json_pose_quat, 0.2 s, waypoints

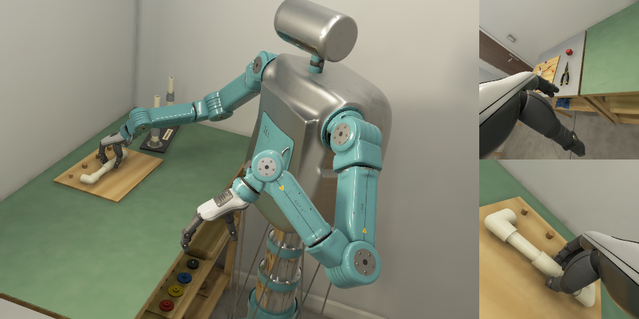R 477 -497 28, 0 0 -100, 74 -67 0, 25, tips 15 27 125, 22 67 126, 4 66 125. L 393 277 265, 0 0 -100, -100 0 0, 96, tips 15 12 123, 21 -106 124, 4 -106 125. Base. Camera 771 1123 988, -39 -79 -48, -92 37 13
{"right": {"position": [0.477, -0.497, 0.028], "rotation": [0.000, 0.914, 0.407, -0.001], "gripper": 0.025, "thumb": [0.015, 0.027, 0.125], "index": [0.022, 0.067, 0.126], "middle": [0.004, 0.066, 0.125]}, "left": {"position": [0.393, 0.277, 0.265], "rotation": [0.000, 0.707, -0.707, 0.000], "gripper": 0.096, "thumb": [0.015, 0.012, 0.123], "index": [0.021, -0.106, 0.124], "middle": [0.004, -0.106, 0.125]}, "base": [0.000, 0.000, 0.000]}

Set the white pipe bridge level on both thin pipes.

{"right": {"position": [0.477, -0.496, 0.028], "gripper": 0.021, "thumb": [0.015, 0.027, 0.124], "index": [0.022, 0.065, 0.126], "middle": [0.004, 0.060, 0.125]}, "left": {"position": [0.394, 0.277, 0.265]}}
